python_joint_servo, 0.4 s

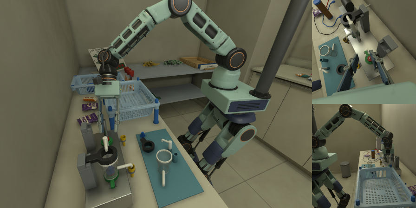R joints 0 50 4 82 -137 -53 -113, 620 190 152, 3 59 -81, 100 -5 0, 43. Torso joints 362. Base. Camera 515 655 509, -15 -86 -49, -99 16 3
arm.servo_j([-0.002, 0.868, 0.065, 1.426, -2.393, -0.932, -1.965])
arm.gripper.move(0.043)
torso.move(0.362)
base.move(0.000, 0.000, 0.000)

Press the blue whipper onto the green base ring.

arm.servo_j([0.037, 0.670, 0.162, 1.860, -2.062, -0.523, -1.983])
arm.gripper.move(0.033)
